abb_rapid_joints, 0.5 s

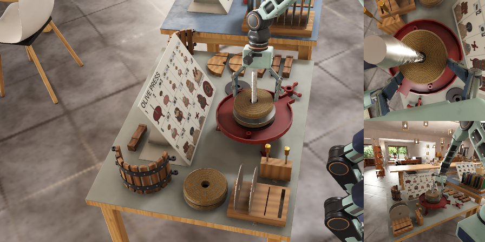R joints 0 31 -10 111 30 46 -120, 483 14 146, 0 28 -96, 100 -1 -1, 130. Torso joints 317. Base. Camera 307 1280 1274, 25 -68 -69, -96 -26 -9
MoveAbsJ [0.1,30.7,-9.8,110.6,30.1,46.0,-120.4], vmax, fine, tool0;
g_MoveTo 129.6;
Set_torso [317.0];
Set_base [0.0,0.0,0.0];

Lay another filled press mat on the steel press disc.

MoveAbsJ [1.2,32.4,-8.6,111.5,31.5,43.2,-122.4], vmax, fine, tool0;
g_MoveTo 121.3;
Set_base [0.1,0.0,0.0];
